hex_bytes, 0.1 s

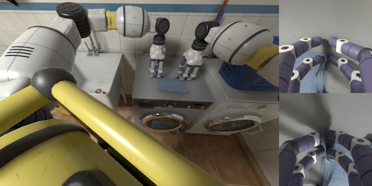R 374 522 599, 0 100 0, -5 0 -100, 0, tips 29 -8 235, 29 10 235, -29 13 235, -29 -12 235. L 130 522 629, -1 99 -17, 5 17 98, 15, tips 29 20 235, 29 -20 235, -29 -21 235, -29 21 235. Camera 1401, 0 78 63, 100 0 0

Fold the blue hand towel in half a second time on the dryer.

800800800800800800FFF8008008008008008008008008008008008007F57F98007E27E97FAECC800800800800800800800800800800800800
